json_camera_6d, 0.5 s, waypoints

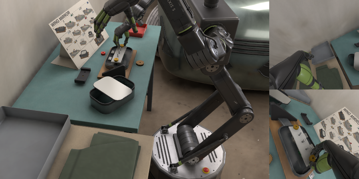R -77 -274 1747, -1 77 64, -93 23 -28, 18, tips 15 30 124, 24 63 125, 7 63 124, -10 40 62, -21 39 56. L -57 -191 923, -1 77 63, 100 -5 7, 96, tips 15 12 123, 21 -106 124, 4 -106 125, -13 -107 122, -28 -104 102. Base. Camera 1791, 1 -77 -63
{"right": {"position": [-0.077, -0.274, 1.747], "rotation": [0.359, 0.599, -0.716, -0.933, 0.225, -0.280], "gripper": 0.018, "thumb": [0.015, 0.030, 0.124], "index": [0.024, 0.063, 0.125], "middle": [0.007, 0.063, 0.124], "ring": [-0.010, 0.040, 0.062], "little": [-0.021, 0.039, 0.056]}, "left": {"position": [-0.057, -0.191, 0.923], "rotation": [-0.088, -0.633, 0.769, 0.996, -0.050, 0.072], "gripper": 0.096, "thumb": [0.015, 0.012, 0.123], "index": [0.021, -0.106, 0.124], "middle": [0.004, -0.106, 0.125], "ring": [-0.013, -0.107, 0.122], "little": [-0.028, -0.104, 0.102]}, "base": [0.000, 0.000, 0.000]}

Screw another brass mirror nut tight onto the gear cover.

{"right": {"position": [-0.078, -0.274, 1.746], "rotation": [-0.368, 0.598, -0.712, -0.930, -0.237, 0.282], "gripper": 0.003, "thumb": [0.017, 0.047, 0.118], "index": [0.022, 0.053, 0.122], "middle": [0.006, 0.057, 0.122], "ring": [-0.010, 0.041, 0.058], "little": [-0.021, 0.039, 0.053]}, "left": {"position": [-0.057, -0.190, 0.923], "rotation": [-0.088, -0.633, 0.769, 0.996, -0.050, 0.073], "gripper": 0.096, "thumb": [0.015, 0.012, 0.123], "index": [0.021, -0.106, 0.124], "middle": [0.004, -0.106, 0.125], "ring": [-0.013, -0.107, 0.122], "little": [-0.028, -0.104, 0.102]}, "base": [0.000, 0.000, -0.001]}
